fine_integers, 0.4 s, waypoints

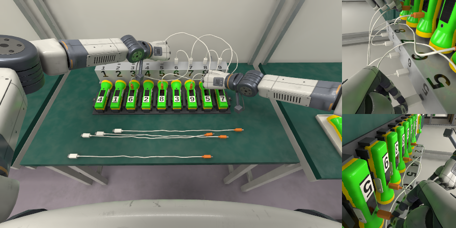R 663 -172 97, 80 1 -60, -1 100 1, 0, tips 16 42 123, 19 51 125, 6 44 71, -10 40 63, -21 39 57. L 774 46 156, 80 5 -60, -5 100 2, 0, tips 15 -39 124, 16 -54 125, 6 -44 72, -10 -40 64, -21 -39 58. Base. Head 0 55. Camera 121 0 606, 57 0 -82, 0 -100 0
66269,-17155,9690,-35,22129,145,0,1611,4167,12321,1869,5085,12459,571,4363,7101,-991,4023,6302,-2095,3932,5675,77365,4619,15648,-391,22186,490,0,1525,-3863,12380,1642,-5383,12465,597,-4382,7172,-992,-4041,6376,-2101,-3949,5761,0,0,0,6,9612

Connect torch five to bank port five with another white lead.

66278,-17211,9536,-35,22149,127,0,1729,5585,11769,1957,3669,11879,637,4369,6647,-988,4037,5852,-2088,3956,5373,77225,4781,14779,-386,22222,518,0,1592,-5069,11992,1839,-4175,12092,600,-4386,6736,-992,-4041,6076,-2090,-3996,5418,-1,-18,1,2,9611
